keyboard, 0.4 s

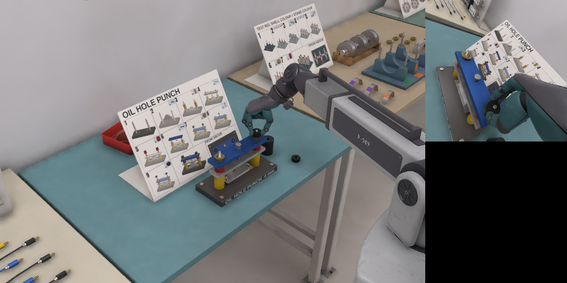R 144 881 1344, -1 100 -1, -98 0 22, 21, tips 15 28 122, 25 62 123, 7 65 123, -8 31 76, -18 32 67. Base. Camera 1858, 0 57 82, 100 0 0

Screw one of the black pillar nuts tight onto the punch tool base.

> e15 x15 thumb 2 8 -8 index -1 -6 -4 middle -1 -6 -4 ring 0 -1 -4 little 1 -1 -5
